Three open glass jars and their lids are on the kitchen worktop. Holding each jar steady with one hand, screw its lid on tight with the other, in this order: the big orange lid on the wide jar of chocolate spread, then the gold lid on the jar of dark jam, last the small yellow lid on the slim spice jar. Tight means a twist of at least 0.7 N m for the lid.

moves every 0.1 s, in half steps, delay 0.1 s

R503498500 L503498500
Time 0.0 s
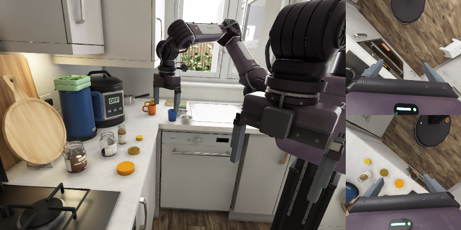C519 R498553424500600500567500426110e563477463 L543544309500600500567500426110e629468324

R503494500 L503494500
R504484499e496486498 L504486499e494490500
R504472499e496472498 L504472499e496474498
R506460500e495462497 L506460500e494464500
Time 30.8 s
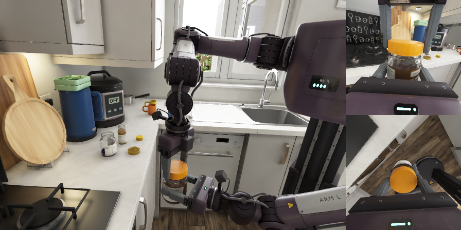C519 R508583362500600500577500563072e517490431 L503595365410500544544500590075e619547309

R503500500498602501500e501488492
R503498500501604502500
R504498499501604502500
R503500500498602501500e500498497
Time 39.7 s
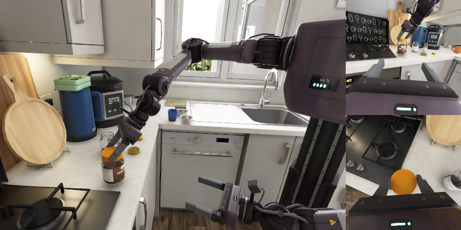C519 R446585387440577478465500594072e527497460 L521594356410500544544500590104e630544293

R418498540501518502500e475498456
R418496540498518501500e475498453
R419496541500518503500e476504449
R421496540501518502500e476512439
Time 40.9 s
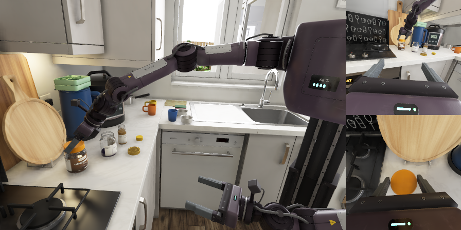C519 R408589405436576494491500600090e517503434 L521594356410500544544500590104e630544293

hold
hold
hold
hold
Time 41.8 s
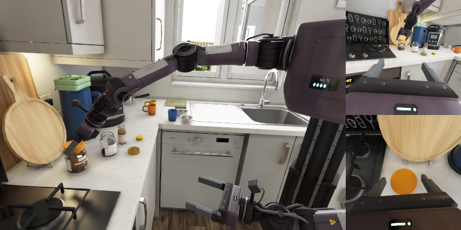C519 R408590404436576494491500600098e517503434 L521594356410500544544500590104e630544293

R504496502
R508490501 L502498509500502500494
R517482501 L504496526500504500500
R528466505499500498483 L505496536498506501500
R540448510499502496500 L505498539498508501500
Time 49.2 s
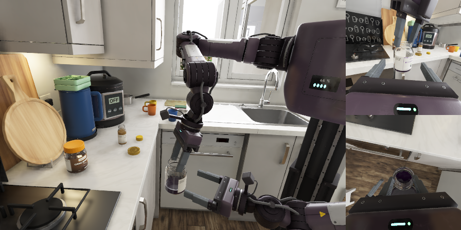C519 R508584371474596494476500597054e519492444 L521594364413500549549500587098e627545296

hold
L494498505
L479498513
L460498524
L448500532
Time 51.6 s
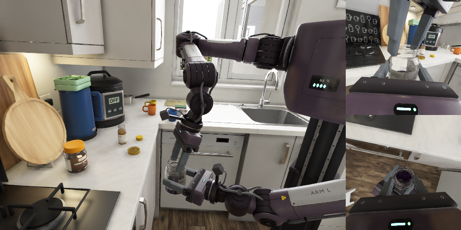C519 R508584371474596494476500597054e519492443 L504595374413500549549500587071e618548313

hold
hold
hold
hold
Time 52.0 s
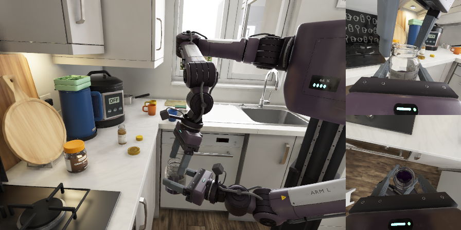C519 R508584371474596494476500597081e519492444 L504595374413500549549500587071e618547313

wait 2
R507486502
R510472505500500500504
R503466516499504498500
R494468529497510497500
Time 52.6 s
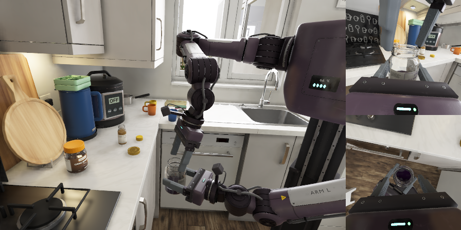C519 R509579372474596494478500597081e520491447 L504595374413500549549500587071e618547313

R475488551496518493500
R459508568495526491500
R448520577496530490500
R444526581496532490500
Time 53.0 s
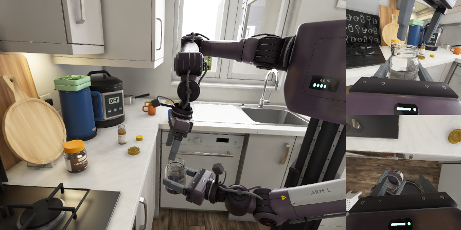C519 R500580386480598495496504600085e527493460 L504595374413500549549500587071e618547313

R444528581496532490500
R444526581498532491500
R444526581498532491500
R444526581498534491500
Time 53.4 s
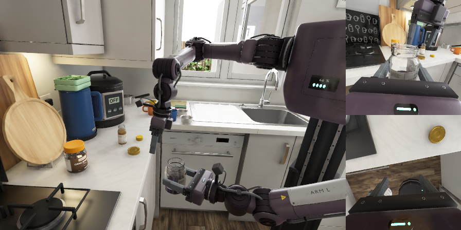C519 R486587405487599497521506598085e532496467 L504595374413500549549500587071e618547313

R444528581498534491500
R445530580498532491500
R447534579501532492500e482498479
R447538576501532492500e474498470
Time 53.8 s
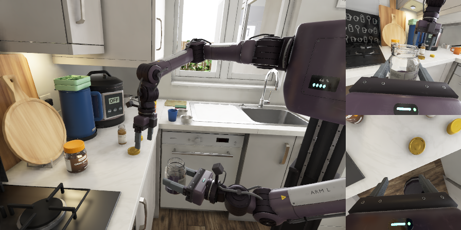C519 R473594423494600498546505589085e531496467 L504595374413500549549500587071e618547313

R451538572502530493500e471504461
R454534566502528493500
R467524550502522496500
R481514533502514499500
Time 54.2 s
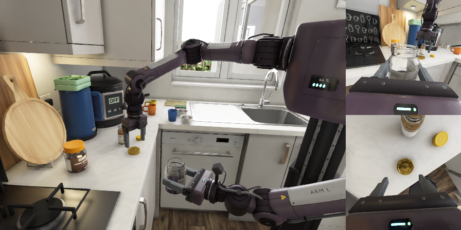C519 R462603437499600500564501577085e526498459 L503595374413500549549500587071e618547313

R495506515
R501500504500502500500
hold
R504496499
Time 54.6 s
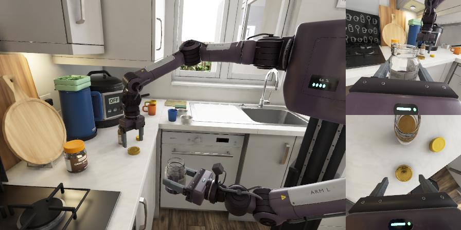C519 R461604439500600499566500575085e525499457 L504595374413500549549500587071e618547313

hold
hold
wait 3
R506496500
hold
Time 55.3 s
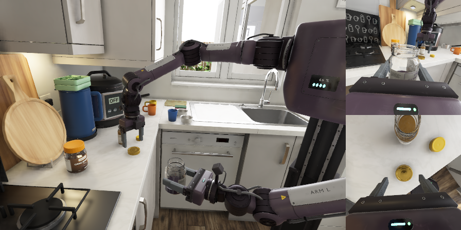C519 R461604439500600500566500575085e525499457 L504595374413500549549500587071e618547313

hold
R507512502
R508526501
R507538502
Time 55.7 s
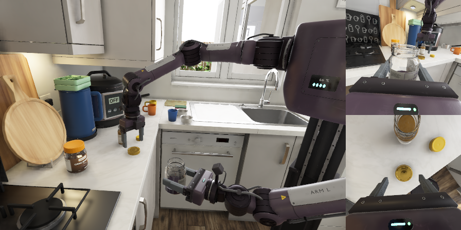C519 R461606439500600500566500575085e525500457 L504595374413500549549500587071e618547313

R506544500501500502460
R504534499501500502460
R504516499500500500460
R506504500
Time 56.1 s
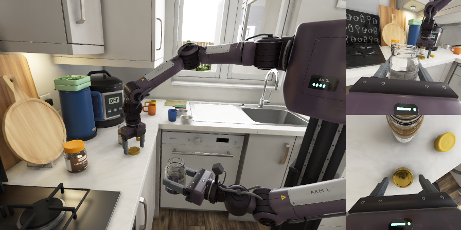C519 R461614439500600500566500575079e524503454 L503595374413500549549500587071e618547313

R504498502500500500460
R504496502500500500460
R504496499500500500490
R504498499500500500490
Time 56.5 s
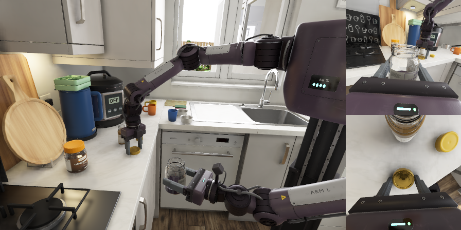C519 R461615439500600500566500575060e523503453 L504595374413500549549500587071e618547313

R504498499498500501490
hold
hold
hold
R503486500
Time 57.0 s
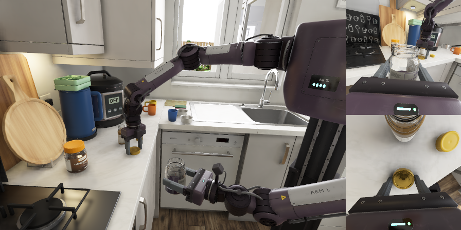C519 R462615439500600499566501575060e524503454 L504595374413500549549500587071e618547313

R506474498501496502500
R512458489501480502500
R520442477502462499500
R529432464502440499500
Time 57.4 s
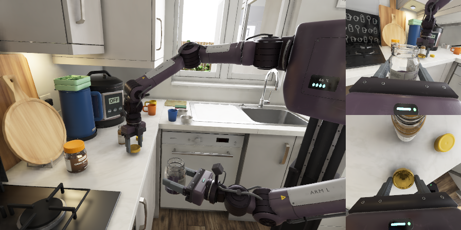C519 R463608438499600500557500582060e526499458 L503595374413500549549500587071e618547313

R537430451500420500500
R542430448499410498500
R542430445500406497500e508480509
R544434441502404499500e501482502
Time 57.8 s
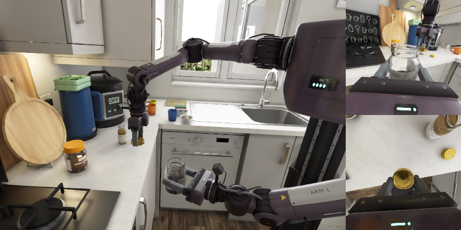C519 R470593427499600500498500600060e529495464 L504595374413500549549500587071e618547313

R545442436500404500500e499488496
R551458431500404500500e494490490
R555470426500404500500
R556478424502404499500
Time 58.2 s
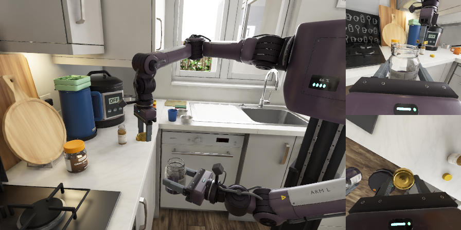C519 R480582412499600500431499572060e529492464 L504595374413500549549500587071e618547313

R558482420500404497500
R558482420499406498500
R558482420500406500500e477482459
R559482422500404500500e476476452
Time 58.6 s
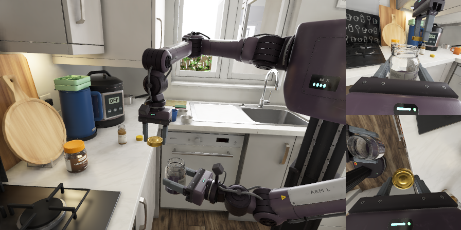C519 R492578395500600500400499506060e525490456 L503595374413500549549500587071e618547313

R558482420499404498500e477476446
R555484426499410498500e478478442
R550486432500418500500
R539488447500438500500
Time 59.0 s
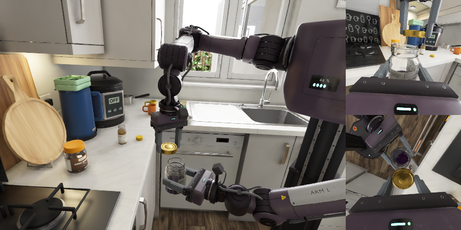C519 R504575378500600500421500438060e520484445 L504595374413500549549500587071e618547313

R528492468500460500500
R514494485500482500500 L504496502
R506496498500496500500
hold
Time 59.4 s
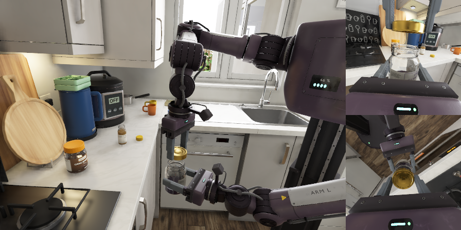C519 R509573371500600500440500420060e519483441 L504595374413500549549500587071e618547313

hold
hold
hold
hold
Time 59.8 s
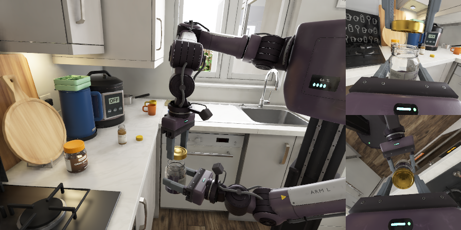C519 R509573371500600500440500420060e519483441 L504595374413500549549500587071e618547313

R503500500
hold
R503498500
hold
hold
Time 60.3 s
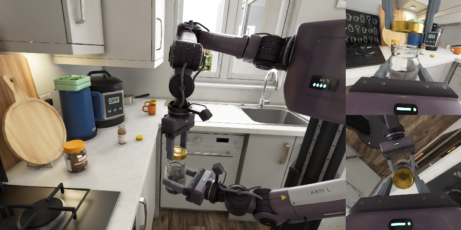C519 R509574371500600500440500420060e519483441 L504595374413500549549500587071e618547313

R503510500
R501522502
R501528502
R503526500
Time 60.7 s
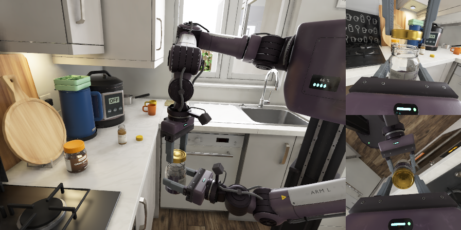C519 R508578371500600500440500420060e519485440 L504595374413500549549500587071e618547313

R503520500
R503512500
hold
hold
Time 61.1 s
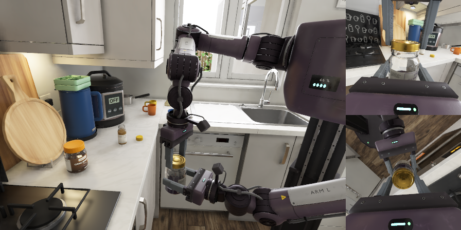C519 R508581372500600500440500420060e519486439 L504595374413500549549500587071e618547313

hold
R504500499
R504504499
R503506500
R503506500500504500500
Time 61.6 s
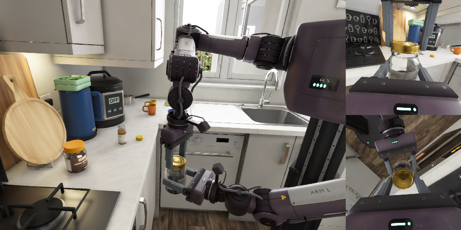C519 R508582371500600500440500420060e518486439 L504595374413500549549500587071e618547313

R503502500500534500500
R503500500498566501500
R503500500498588501500e499506496
R503502500500600500500
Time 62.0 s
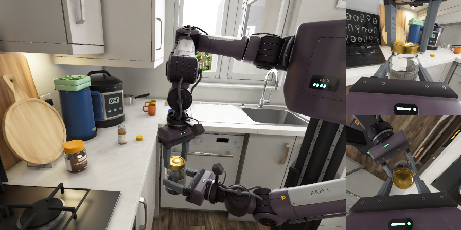C519 R508583371500600500412500453060e518487439 L504595374413500549549500587071e618547313

R503502500500606500500
R503502500498608501500
R503500500498606501500
R503500500498606501500e500504497
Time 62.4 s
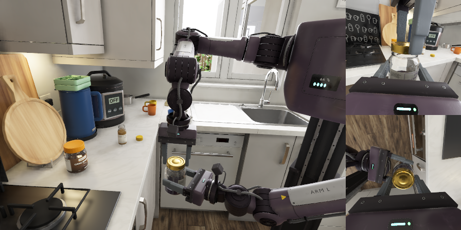C519 R508583371500600500405500532060e518490440 L503595374413501549549500587071e618547314

R502500499498606501500
R502500499500606500500
R500500500500608500500e499498496
R500500500500608503500
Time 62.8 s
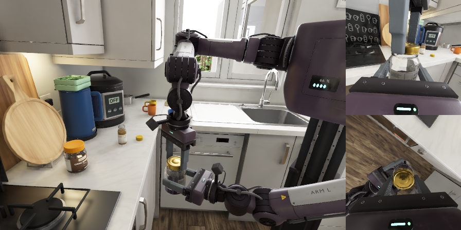C519 R508583371501600500458500591060e518490440 L503595374413501549549500587071e617547313

R500500500500606503500e499502496
R501500502498606501500
R501500502500608503500e499506498
R501500502500608503500e499494490
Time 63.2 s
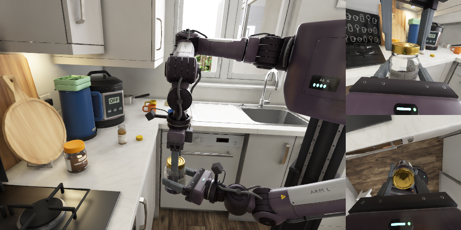C519 R509583371500600500537500593060e518491440 L503595374413501549549500587071e617547313

R500500500498606501500
R500500500500606500500
R501500502500606500500e499506498
R501500502500608503500e499492493
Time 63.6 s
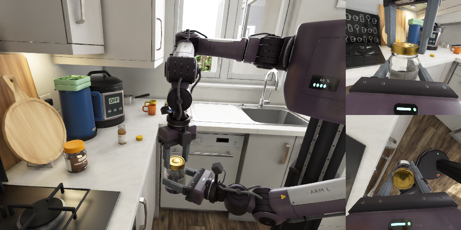C519 R508583371501600500593499537060e518491440 L503595374413501549549500587071e617547314

R501500502500608503500
R503500503500606500500e500502497
R501500502500606500500
R501498502500604503500
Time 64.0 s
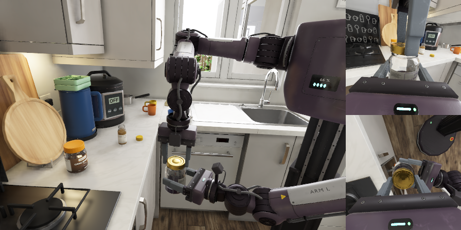C519 R508583371500600500591500459060e518491440 L504595375413500550550500587071e617547313

R501498502498590501500e500492494
R504500502500570500500
R509498498499542498500 L500496497500494500490
L497496497500492500490
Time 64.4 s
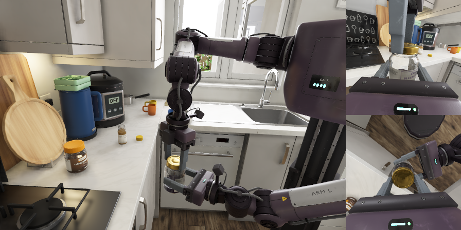C519 R507583371498600501562502422060e518490440 L505594374415499552552500585069e618547313

L495496497499492498490
hold
hold
hold
hold
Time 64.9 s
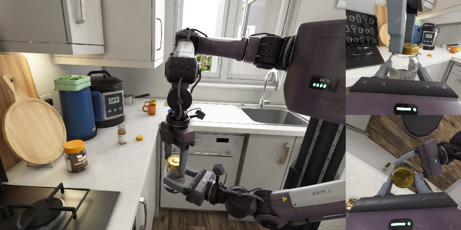C519 R507583371498600500562501422060e518490440 L505594374415500552552500585069e617547312

R511500501500506497525
hold
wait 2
R503498500499504498500
R503498500
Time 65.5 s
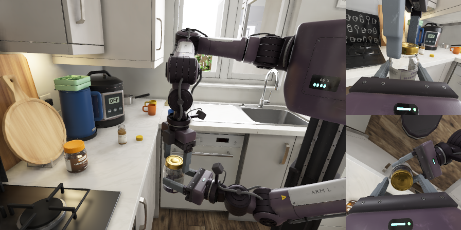C519 R508583371500600500560501420085e518490440 L503594374413500549549500587069e617547313

R503498500500492500500
R504496499500472500500 L504498499
R504494499500446500500
R504494502500420500500e500490497
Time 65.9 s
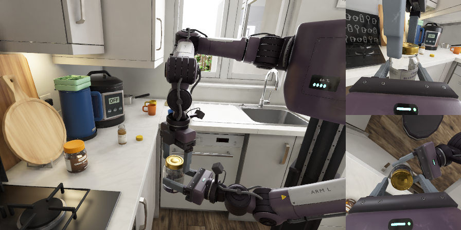C519 R508583371500600500572500430085e518490440 L504595374413500549549500587069e617547313

R504494502500404500500
R504492499500398500500
R503494500500396500500e499486493
R503494500500396500500
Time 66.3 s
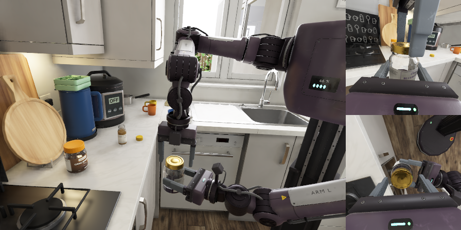C519 R508582371500600500600500497085e519487440 L504595374413500549549500587069e617547313

R502494499500398503500
R503496500500402506500
R501498502501410510500e501490502
R500502500500416516500
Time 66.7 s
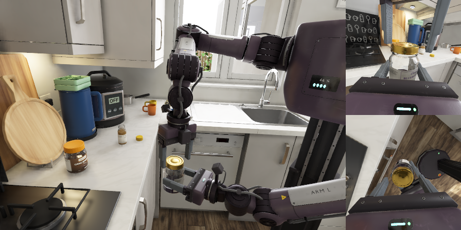C519 R508581371498600499574502568085e519485440 L504595374413500549549500587069e617547313

R499502498503422519500
R497504500504424520500
R497504500506424522500
R498504501508428522500
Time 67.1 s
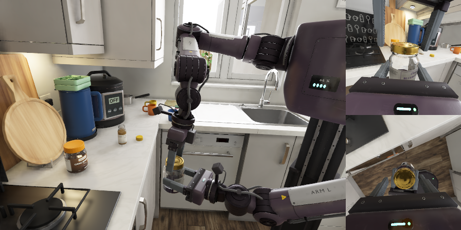C519 R507583371484599497520507598085e519485442 L504595374413500549549500587069e617547313

R500502500509438519460
R500500500508454512460
R502498499505474509460
R504498499501490504500
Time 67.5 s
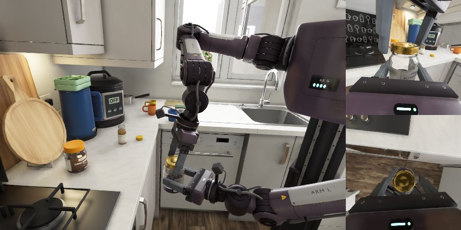C519 R506583371475597494478501598085e520485442 L504595374413500549549500587069e617547313

hold
R503498500500500500460
R503498500500500500460
R503498500500500500490 L504496502501500502500
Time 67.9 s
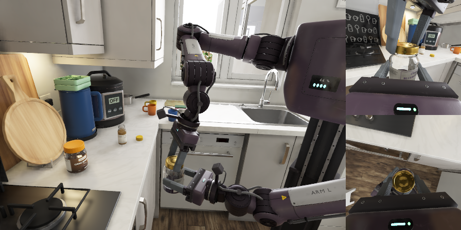C519 R506583371474596493476500597060e520485443 L504595374413500549549500587069e617547313

R504498499500502500490
R504498499500502500490
hold
hold
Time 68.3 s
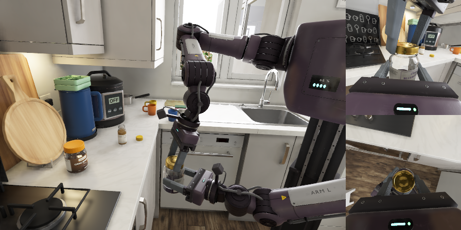C519 R506583371474596494476499597060e519485442 L504595374413500549549500587069e617547313

hold
hold
L503496500500498500529
hold
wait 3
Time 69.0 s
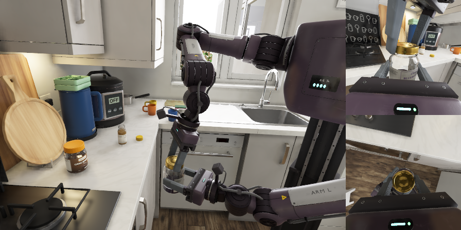C519 R506583371474596494476500597060e520485442 L504595374413500549549500587070e617547313

R504498502
hold
hold
hold
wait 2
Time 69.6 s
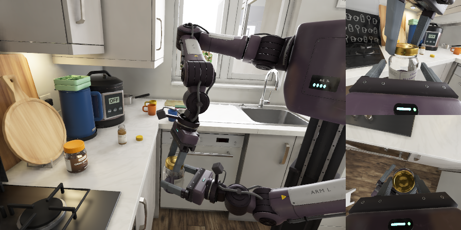C519 R506584371474596494476500597060e519485442 L503594374413500549549500587098e617547313

R492496509 L519498491
R479498521500502500500e505520524 L538498480
R462500536500506500500e511524540 L559498467
R446502550500508500500e517518546 L573496462e530488440
